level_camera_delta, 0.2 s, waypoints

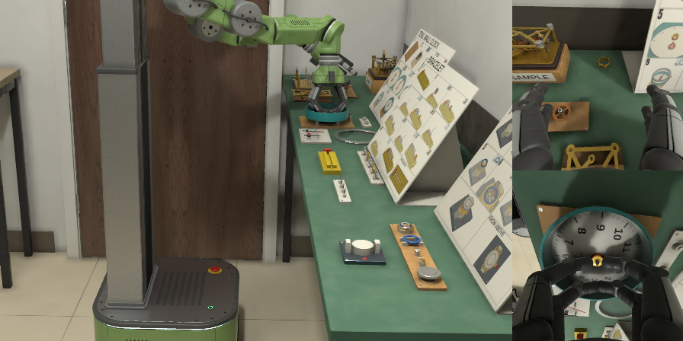R 229 556 2123, 2 98 -17, 99 0 12, 10, tips 19 -13 131, 18 13 131, -18 5 130, -18 -6 129. L 330 492 2458, 82 57 -4, -4 0 -100, 126, tips 18 79 144, 18 -79 144, -18 -79 144, -18 79 144. Base. Camera 587, 1 33 94, 100 -2 0

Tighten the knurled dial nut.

R491501501500557500490t500508495i500487493m500492495r500508496 L500500500t500499500i500500500m500501500r500500500 B500500500
